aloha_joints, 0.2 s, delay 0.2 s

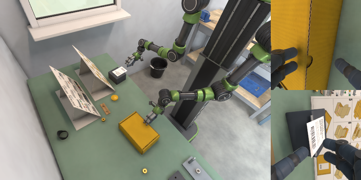R joints 85 -4 86 30 -84 -95, 292 -546 903, 93 9 -35, 35 3 94, 22, tips 0 -20 146, 12 19 147, -12 19 147. L joints -36 4 83 -3 -83 39, 511 -7 871, 69 4 -72, -72 -4 -70, 56, tips 0 38 145, 12 -36 147, -12 -35 146. Torso joints 770. Base. Camera 966 297 1829, -45 -47 -76, -78 62 8
[-0.621, 0.062, 1.448, -0.045, -1.452, 0.684, 0.45, 0.000, 0.038, 0.145, 0.012, -0.036, 0.147, -0.012, -0.035, 0.146, 1.491, -0.071, 1.498, 0.518, -1.459, -1.658, 0.18, 0.000, -0.020, 0.146, 0.012, 0.019, 0.147, -0.012, 0.019, 0.147, 0.770, 0.000, 0.000, 0.000]

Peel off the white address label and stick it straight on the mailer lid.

[-0.508, 0.041, 1.605, 0.191, -1.548, 0.797, 0.27, 0.000, 0.027, 0.146, 0.012, -0.025, 0.147, -0.012, -0.026, 0.147, 1.385, -0.046, 1.387, 0.539, -1.331, -1.614, 0.13, 0.000, -0.016, 0.144, 0.012, 0.015, 0.145, -0.012, 0.015, 0.146, 0.770, 0.000, 0.000, 0.001]
